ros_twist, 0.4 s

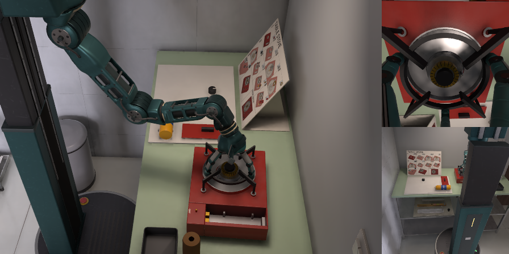R 584 -134 118, 0 0 -100, -84 54 0, 148, tips 0 -87 150, 74 43 151, -73 42 152. Base. Camera 474 -1227 1370, -2 71 -70, 100 3 1

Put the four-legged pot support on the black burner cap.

twist: {linear: {x: 0.000, y: 0.002, z: -0.026}, angular: {x: 0.00, y: 0.00, z: 0.00}}
gripper: {position: 0.140}
thumb: {thumb_x: 0.000, thumb_y: 0.002, thumb_z: 0.000}
index: {index_x: 0.003, index_y: 0.000, index_z: 0.000}
middle: {middle_x: -0.003, middle_y: -0.001, middle_z: 0.000}
cmd_vel: {linear: {x: 0.000, y: 0.000}, angular: {z: 0.000}}
